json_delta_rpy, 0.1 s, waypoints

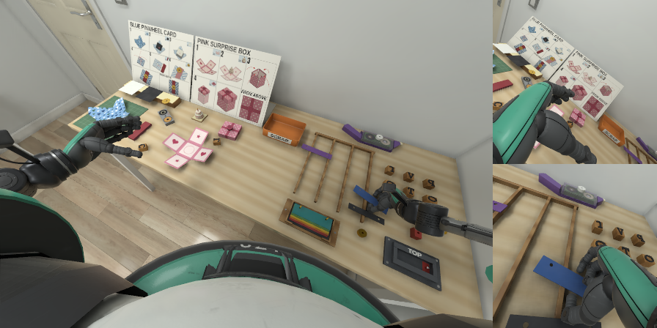R 372 -413 5, 13 25 -96, 83 -56 -4, 24, tips 16 20 107, 17 74 108, 6 44 74, -10 41 66, -22 39 60. L 349 321 285, 43 -84 -34, -90 -44 -4, 96, tips 15 12 123, 21 -106 124, 4 -106 125, -13 -107 122, -28 -104 102. Base. Camera 80 8 618, 55 7 -84, 12 -99 0

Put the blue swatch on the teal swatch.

{"right": {"position": {"x": -0.3, "y": 0.0, "z": 0.4}, "grip": 0.14, "thumb": {"thumb_x": 1.0, "thumb_y": 9.0, "thumb_z": 0.0}, "index": {"index_x": 1.0, "index_y": -8.5, "index_z": 0.0}, "middle": {"middle_x": 0.0, "middle_y": -0.9, "middle_z": -0.6}, "ring": {"ring_x": -0.1, "ring_y": 0.1, "ring_z": -0.6}, "little": {"little_x": 0.3, "little_y": 0.0, "little_z": 0.1}}, "left": {"position": {"x": 0.0, "y": 0.0, "z": 0.2}}, "base": {"forward": -0.3, "left": 0.1, "turn_left": 0.0}}
